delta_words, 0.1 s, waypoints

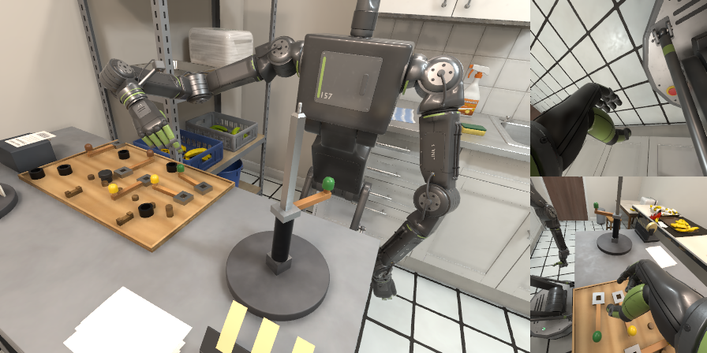R -220 319 675, 44 87 20, 46 -2 -89, 30, tips 15 16 124, 15 78 125, 7 44 75, -10 40 67, -21 39 60. L 512 865 702, 45 49 75, -13 -79 60, 50, tips 15 -14 125, 21 -79 126, 4 -80 125, -12 -80 122, -28 -82 109. Base. Camera 1327, 4 51 86, 100 -7 0

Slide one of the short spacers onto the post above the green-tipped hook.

R left 31 down 30 away 38 tipaway 2 cw 2 tipright 3 open 1t500499500i500500500m500500500r500500500l500500500 L right 1 down 1 near 1 tipaway 0 close 1t500501500i500500500m500501500r500500500l500500500 B500500500
